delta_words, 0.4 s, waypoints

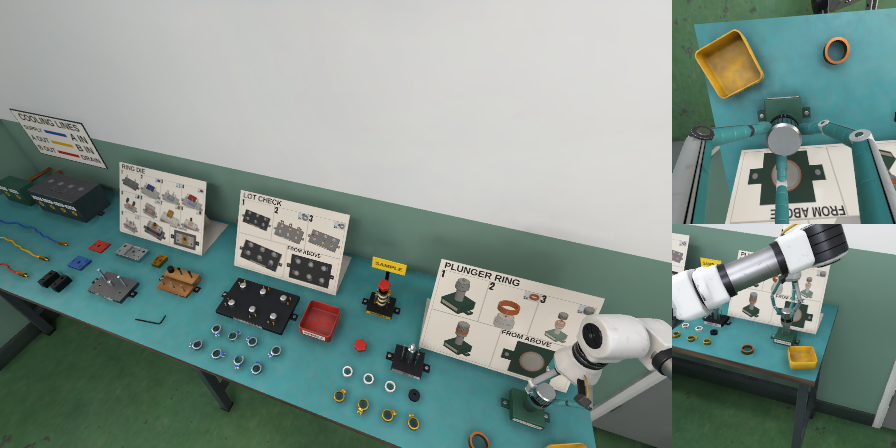R 517 878 307, 0 100 0, -59 0 81, 40, tips 0 -25 198, 20 16 198, -25 11 199. Base. Camera 1012, 0 69 72, 100 1 0

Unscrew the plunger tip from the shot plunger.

R right 1 away 1 ccw 11 close 15t500529490i464473482m545482481 B500500500
